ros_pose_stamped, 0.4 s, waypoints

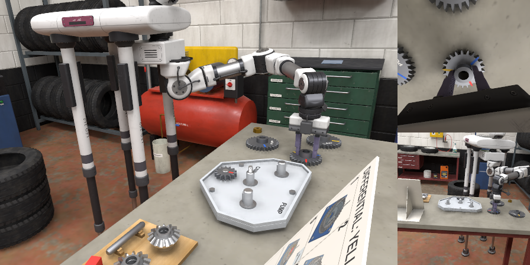R 748 -170 27, 0 0 -100, 98 -22 0, 40. Base. Camera 724 -1100 429, -32 88 -34, 94 33 -4
pose: {position: {x: 0.7475, y: -0.1698, z: 0.0268}, orientation: {x: 0.781, y: 0.625, z: -0.001, w: 0.001}}
gripper: {position: 0.0404}
base: {forward: 0.0000, left: 0.0000, turn_left: 0.000}

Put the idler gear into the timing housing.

pose: {position: {x: 0.7469, y: -0.1708, z: 0.0422}, orientation: {x: 0.782, y: 0.623, z: -0.001, w: 0.000}}
gripper: {position: 0.0285}
base: {forward: 0.0000, left: -0.0002, turn_left: 0.000}
